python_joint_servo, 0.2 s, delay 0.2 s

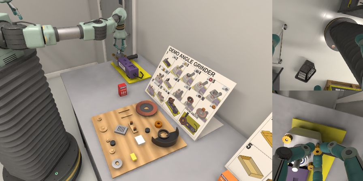R joints 82 46 -77 51 -136 113 -154, 596 -470 114, 0 0 -100, 52 -86 0, 13, tips 0 -14 146, 12 6 146, -13 8 146. L joints 115 49 -83 116 -112 133 -67, 392 226 338, 0 0 -100, 0 -100 0, 142, tips 0 82 147, 71 -41 147, -71 -41 147. Torso joints 400. Base. Camera -517 -955 663, 75 25 -61, 32 -95 0
right.servo_j([1.439, 0.808, -1.341, 0.897, -2.372, 1.976, -2.689])
right.gripper.move(0.013)
right.move_thumb(0.000, -0.014, 0.146)
right.move_index(0.012, 0.006, 0.146)
right.move_middle(-0.013, 0.008, 0.146)
left.servo_j([2.008, 0.846, -1.445, 2.018, -1.958, 2.323, -1.173])
left.gripper.move(0.142)
left.move_thumb(0.000, 0.082, 0.147)
left.move_index(0.071, -0.041, 0.147)
left.move_middle(-0.071, -0.041, 0.147)
torso.move(0.400)
base.move(0.000, 0.000, 0.000)

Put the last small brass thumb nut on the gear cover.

right.servo_j([1.429, 0.808, -1.336, 0.896, -2.371, 1.964, -2.682])
right.gripper.move(0.000)
right.move_thumb(-0.001, -0.007, 0.143)
right.move_index(0.002, 0.001, 0.141)
right.move_middle(-0.002, 0.002, 0.140)
left.servo_j([2.007, 0.846, -1.446, 2.017, -1.959, 2.323, -1.173])
